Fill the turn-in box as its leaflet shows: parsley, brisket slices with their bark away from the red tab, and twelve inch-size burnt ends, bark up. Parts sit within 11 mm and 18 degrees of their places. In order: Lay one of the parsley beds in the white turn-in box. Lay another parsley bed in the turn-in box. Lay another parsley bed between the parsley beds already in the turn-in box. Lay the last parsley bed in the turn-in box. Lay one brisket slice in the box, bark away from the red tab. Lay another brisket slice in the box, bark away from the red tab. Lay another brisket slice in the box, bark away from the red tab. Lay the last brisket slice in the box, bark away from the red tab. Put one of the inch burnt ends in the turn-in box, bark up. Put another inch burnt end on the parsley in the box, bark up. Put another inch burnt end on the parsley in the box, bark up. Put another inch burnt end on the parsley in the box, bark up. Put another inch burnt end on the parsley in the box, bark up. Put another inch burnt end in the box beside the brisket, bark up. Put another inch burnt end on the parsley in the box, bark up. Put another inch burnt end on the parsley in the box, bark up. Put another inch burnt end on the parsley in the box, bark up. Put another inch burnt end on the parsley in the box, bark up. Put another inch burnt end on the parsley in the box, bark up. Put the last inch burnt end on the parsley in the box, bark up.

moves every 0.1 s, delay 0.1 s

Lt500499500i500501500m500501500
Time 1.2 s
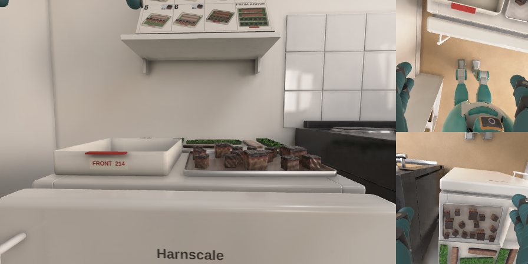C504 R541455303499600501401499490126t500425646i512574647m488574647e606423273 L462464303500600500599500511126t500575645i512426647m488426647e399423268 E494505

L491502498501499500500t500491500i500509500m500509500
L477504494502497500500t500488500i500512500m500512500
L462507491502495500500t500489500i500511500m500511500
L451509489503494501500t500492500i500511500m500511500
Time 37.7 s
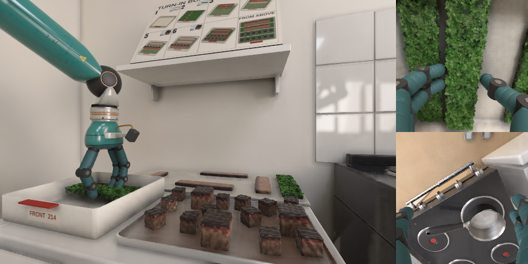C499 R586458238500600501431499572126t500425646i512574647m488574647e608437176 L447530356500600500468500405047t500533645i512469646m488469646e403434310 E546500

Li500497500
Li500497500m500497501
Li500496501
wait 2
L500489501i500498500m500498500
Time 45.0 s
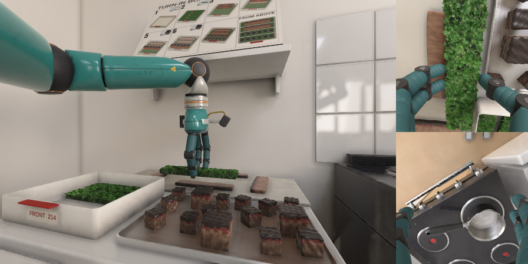C500 R586459238500600501431499572126t500425646i512574647m488574647e608437175 L492520367502600506469506405043t500531645i512470647m488470646e422466337 E546500

L440497476494500502500i500505499
L439499474495499501500
L438500472t500493499m500504500e472436446
L439499471t500494499e479445443
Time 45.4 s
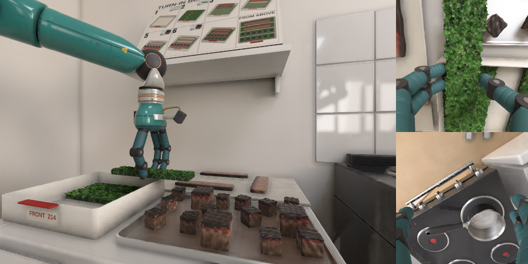C499 R586459238500600501431499572126t500425646i512574647m488574647e608437175 L462520354500600500468500405044t500531646i512470647m488470646e405441317 E546500

L442498471e483457444
L452499475i500504499e488472454
L465499482t500495499m500504499e489487467
L481500491e493497483
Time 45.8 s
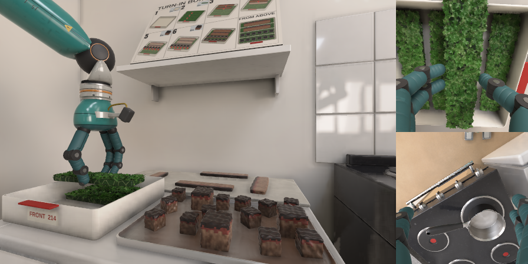C499 R586459238500600501431499572126t500425646i512574647m488574647e608437175 L444520344501600500469500405044t500531646i512470646m488470647e399427297 E546500

Lt500496499m500503499e497500495
hold
L501500500500500501500t500495499m500504499
Lt500493498i500505499
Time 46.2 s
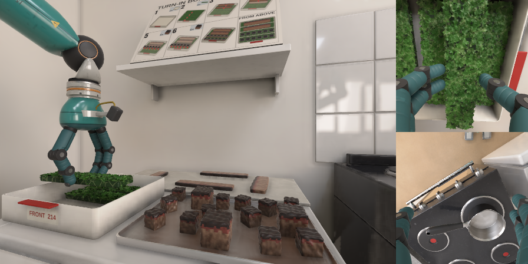C500 R586458238500600501431499572126t500425646i512574647m488574647e608436175 L443520344500600500469500405044t500531646i512470646m488470646e398427296 E546500

Lm500505499
L499501500t500492498i500506499
L500509500m500506499
L500519500
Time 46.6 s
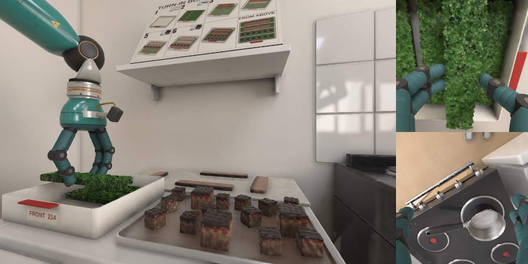C499 R586459238500600501431499572126t500425646i512574647m488574647e608436176 L443521344500600500469500405044t500530645i512470646m488470646e398427297 E546500

L500524500
L501522500t500494499i500505499m500505499
L501514500t500498500i500502500m500502500
Lt500501500i500499500m500499500
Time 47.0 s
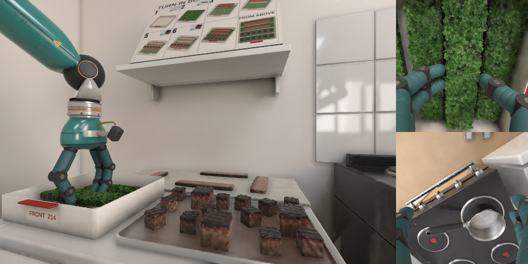C500 R586459238500600501431499572126t500425646i512574647m488574647e608436175 L443530344500600500469500405044t500531645i512470646m488471646e400429301 E546500

Lt500502500i500497500m500497500
Lt500503500i500496500m500496500
hold
hold
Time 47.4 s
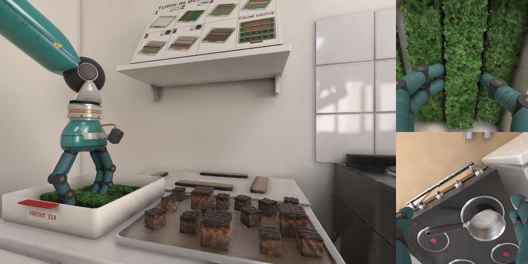C499 R586459238500600501431499572126t500425646i512574647m488574647e608436176 L443530344500600500469500405049t500533645i512468646m488468646e400429301 E546500

hold
Lt500501500m500498501
Li500498501m500498501
hold
Lm500497500
Li500498500
L500500500
L500491500
L500480501
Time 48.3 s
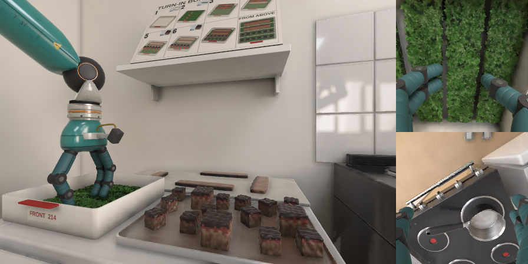C500 R586459238500600501431499572126t500425646i512574647m488574647e608436175 L443530344500600500469500405052t500534645i512466646m488465646e399429300 E546500

L500474501i500501500m500501500
L500476500i500501500e493500489
L500485500e493503494
hold
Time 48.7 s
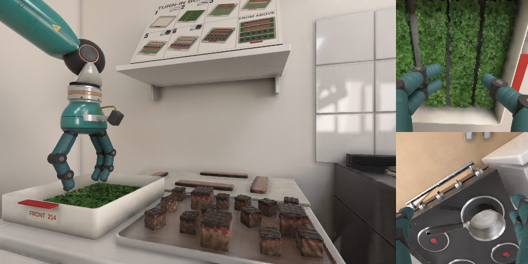C499 R586459238500600501431499572126t500425646i512574647m488574647e608436176 L443520344500600500469500405052t500534645i512466647m488465646e397428296 E546500

hold
L500500500
Lt500501500
Lt500506502i500495502m500496502
Lt500515503i500484503m500484503
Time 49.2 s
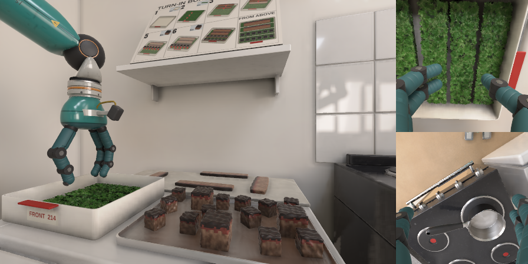C500 R586459238500600501431499572126t500425646i512574647m488574647e608437175 L443519344500600500469500405053t500535645i512466647m488466646e397428296 E546500

Lt500531502i500470502m500470502
Lt500534499i500468499m500468499
Lt500523498i500479498m500479498
Lt500512497i500487497m500487497
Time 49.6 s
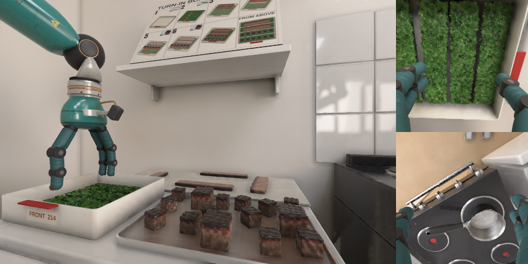C500 R586459238500600501431499572126t500425646i512574647m488574647e608437175 L443519344500600500469500405122t500571647i512432649m488432648e397428296 E546500

Lt500506498
hold
L502500500t500497499i500502499m500502499
L513500502t500494500i500505500m500505500
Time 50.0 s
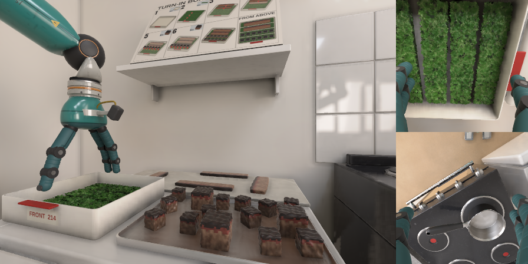C500 R586459238500600501431499572126t500425646i512574647m488574647e608437175 L444519344500600500469500405126t500575646i512427647m488427647e397428296 E546500

L527501506
L541501514t500498500i500501500
L550501522t500495502i500504501m500504501
L554501531t500499500i500501500m500501500
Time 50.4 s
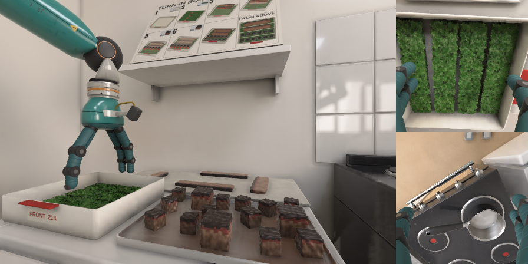C499 R586459238500600501431499572126t500425646i512574647m488574647e608437175 L460519350500600500469500405121t500569646i512431647m488432647e402436311 E546500

L553501536t500495501i500504501m500504501
L552500540503501499500t500501499i500499499m500499499
L550500542507501497500t500502499
L547502542511500496500
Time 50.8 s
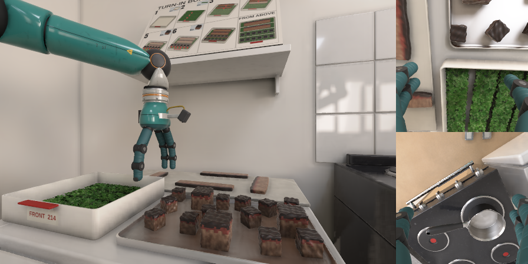C500 R586459238500600501431499572126t500425646i512574647m488574647e608437175 L480519365501600502468502405116t500567646i512433647m488434647e415459332 E546500

L544505541513500496500e533531521
L543512542m500499500e543528521
L541517543502501500500e553531520
L535516539497501502500e556525515
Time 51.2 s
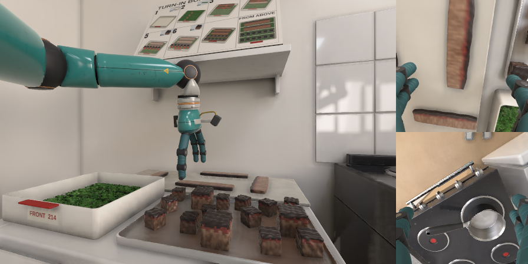C499 R586458238500600501431499572126t500425646i512574647m488574647e608437176 L500522383505599513469514406120t500569645i512432647m488432646e434474342 E546500

L529510533495500502500
L525505530496500502500
L521505525496501502500
L516503520497501502500
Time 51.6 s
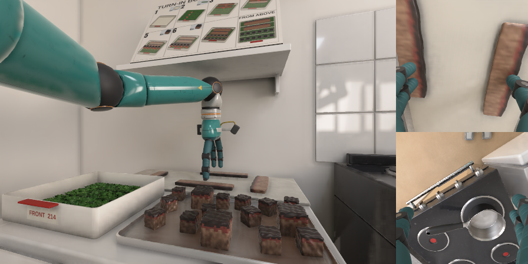C499 R586458238500600501431499572126t500425646i512574647m488574647e608436176 L513527398502600503468504405121t500569645i512432647m488432646e459478344 E546500

L513501517498500502500
L510500514498500501500
L506500508
hold
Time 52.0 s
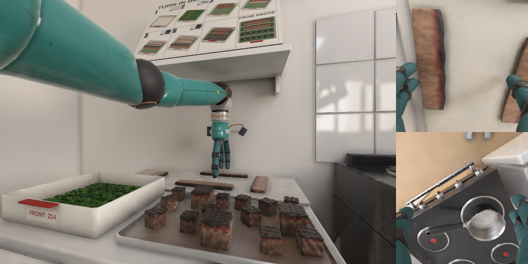C500 R586458238500600501431499572126t500425646i512574647m488574647e608436176 L518528403500600499468499405121t500569645i512432647m488432646e476476342 E546500

hold
hold
hold
L500501501
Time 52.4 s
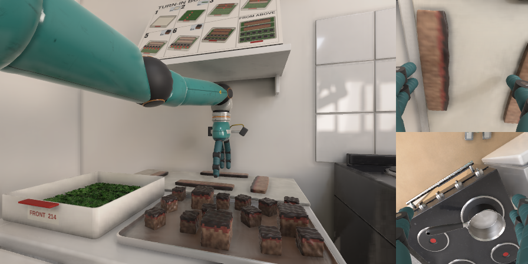C500 R586458238500600501431499572126t500425646i512574647m488574647e608436176 L518528403500600500468500405121t500569645i512432647m488432646e476476342 E546500

L500503502
L501506503
L500509502
L500510501t500495500i500504500m500505500
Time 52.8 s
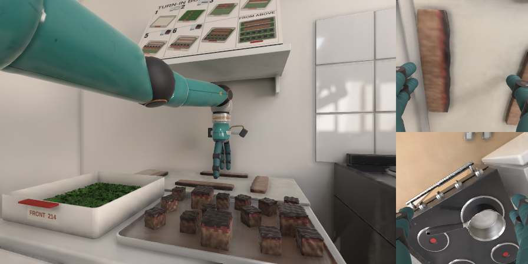C500 R586458238500600501431499572126t500425646i512574647m488574647e608436176 L518529404500600500468500405121t500569645i512432647m488432646e478476341 E546500

L500506499t500487500i500512500m500513500
L499502496i500512500
L498500495t500491500i500512500m500512500
L498500496t500495500i500512500m500512500
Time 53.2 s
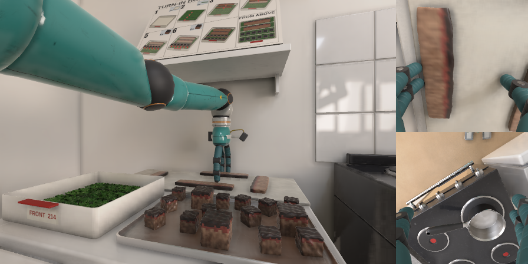C500 R586458238500600501431499572126t500425646i512574647m488574647e608436176 L517532403500600500468500405098t500558645i512443647m488443646e474478342 E546500

L499500496t500496500i500505500m500506500
L498500496t500495500i500505500m500505500
L499500495t500493500i500504500m500503500
L499500495t500501500m500504500
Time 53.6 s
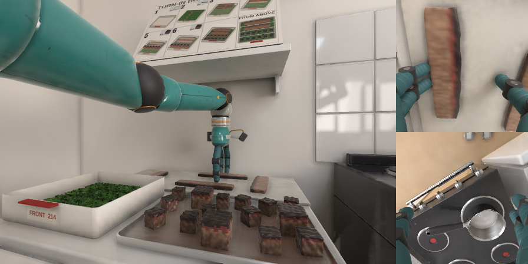C500 R586458238500600501431499572126t500425646i512574647m488574647e608436176 L517532401500600500468500405084t500552646i512451647m488451646e470479343 E546500

L498500496t500501500m500502500
L498500496t500497500
L499500496i500504500m500504500
L499500496t500496500i500501500m500501500
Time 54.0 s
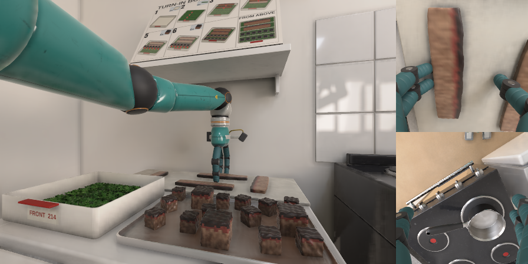C500 R586458238500600501431499572126t500425646i512574647m488574647e608436176 L516532399500600500468500405078t500549646i512454647m488454646e467479344 E546500

L498500496t500497500i500503500m500503500
L498500495t500499500i500499500m500499500
L499500495
L499500496t500498498i500504495m500505494
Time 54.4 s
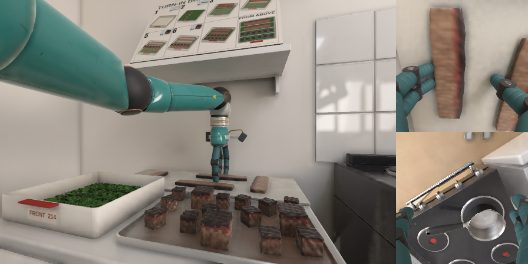C500 R586458238500600501431499572126t500425646i512574647m488574647e608436176 L515532398500600500468500405075t500547646i512455647m488455646e463480344 E546500

L500500500t500492492i500512485m500512485
L501500503t500489487i500513485m500513485
L502500504t500489486i500504493m500504493
L501500504t500495494i500503496m500502497
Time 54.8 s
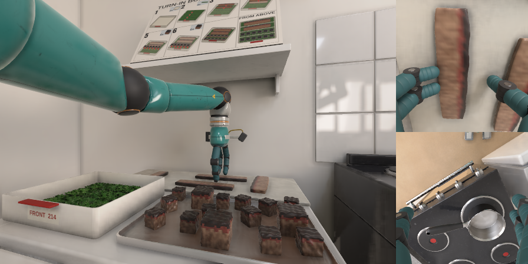C500 R586458238500600501431499572126t500425646i512574647m488574647e608436176 L516532398500600500468500405052t500537636i512468633m488468633e465480344 E546500

L501499504t500501499m500501498
L502499504t500502501i500502498m500502498
L502500505t500499497
L501500505t500498500i500501500m500501500
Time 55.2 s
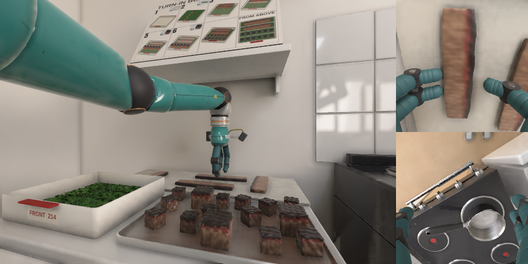C500 R586458238500600501431499572126t500425646i512574647m488574647e608436176 L516531399500600500468500405049t500535632i512469631m488469631e468479343 E546500

L501499504t500496499i500503499m500503499
L502499504t500498499i500500499m500499500
Lt500499498i500499500m500499500
hold
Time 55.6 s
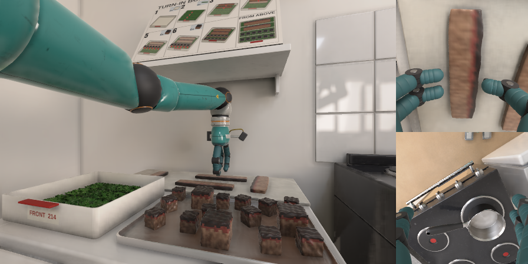C500 R586458238500600501431499572126t500425646i512574647m488574647e608436176 L517531401500600500468500405045t500532630i512470630m488470630e471478343 E546500

hold
hold
hold
L499503498
L498506496
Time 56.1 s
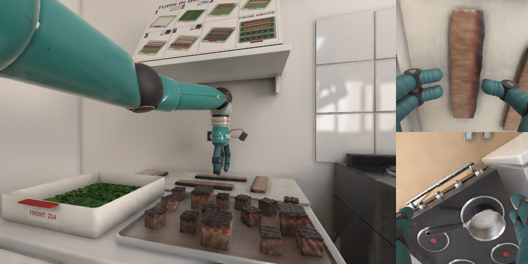C500 R586458238500600501431499572126t500425646i512574647m488574647e608436176 L517532401500600500468500405046t500532629i512469631m488469630e470479343 E546500

L498509497
L500510499
L501507500
hold
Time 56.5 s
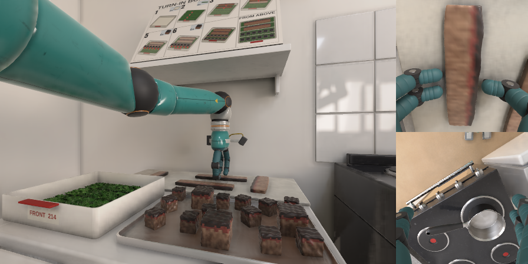C500 R586458238500600501431499572126t500425646i512574647m488574647e608436176 L516535400500600500468500405046t500532629i512469631m488469630e468481343 E546500

hold
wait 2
L500501500
L500502500t500490500i500509500m500508500
Lt500486500i500512500m500512500
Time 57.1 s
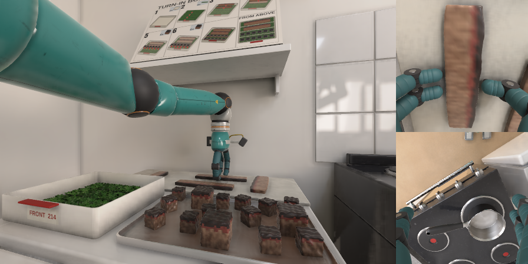C500 R586458238500600501431499572126t500425646i512574647m488574647e608436176 L516536400500600500468500405038t500528630i512473631m488472631e469481343 E546500

Li500512500m500512500
Lt500492500i500505500m500507500
L500501500i500506500m500505500
L499502500t500505499i500502499m500502499
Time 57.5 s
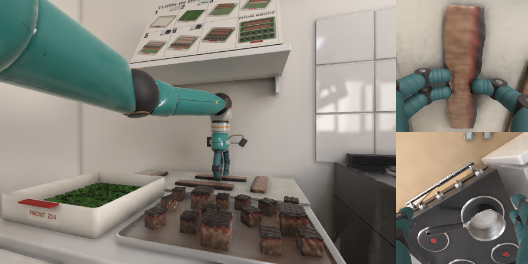C499 R586458238500600501431499572126t500425646i512574647m488574647e608436176 L516536400500600500468500405023t500519630i512480631m488480631e469481343 E546500

Lt500501498i500506498m500505498
L500502500t500496497i500508497m500508497
L500502500t500493496i500509497m500508497
L500502500t500493497m500507498
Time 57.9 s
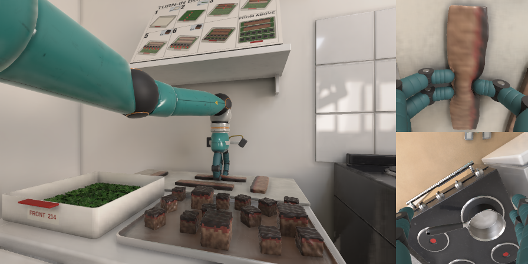C500 R586458238500600501431499572126t500425646i512574647m488574647e608436176 L516536400500600500468500405017t500519628i512486629m488485629e468481343 E546500

Lt500494498i500506498m500506498
L500501500
Li500504500m500504500
L500502500t500499501i500502501m500502501
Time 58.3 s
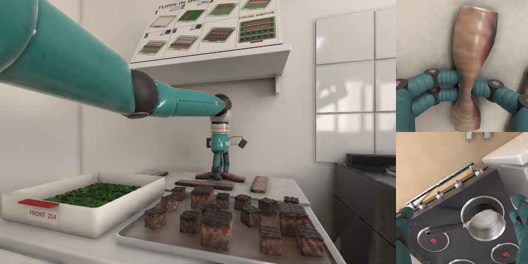C500 R586458238500600501431499572126t500425646i512574647m488574647e608436176 L516537400500600500468500405007t500515627i512491628m488491628e468481343 E546500

Lt500502502i500499502m500499502
Lt500502502m500498502
Lt500502502i500499502m500499502
L500503500
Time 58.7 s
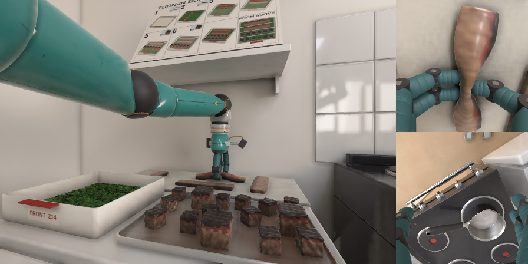C499 R586458238500600501431499572126t500425646i512574647m488574647e608436176 L516536400500600500468500405008t500515628i512491629m488491629e468481343 E546500

hold
hold
hold
hold
L500501500
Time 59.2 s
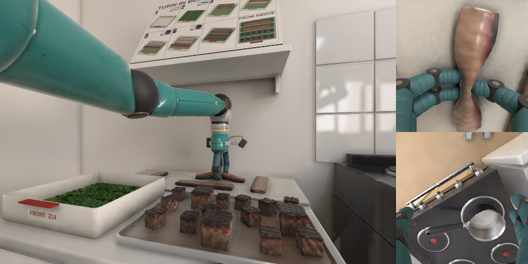C499 R586458238500600501431499572126t500425646i512574647m488574647e608436176 L516536400500600500468500405008t500516628i512491629m488491629e468481343 E546500

L500490500
L500478500500499501500
L499475499500494501500t500499500i500501500m500501500
L496481498500488500500
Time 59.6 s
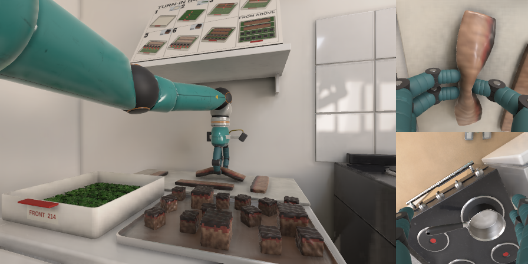C500 R586458238500600501431499572126t500425646i512574647m488574647e608436176 L516529400499600500472500404011t500517630i512490631m488490631e468478343 E546500

L492489496500479500500
L489495495499471500500
L487497494499465500500
L487496493500462500500
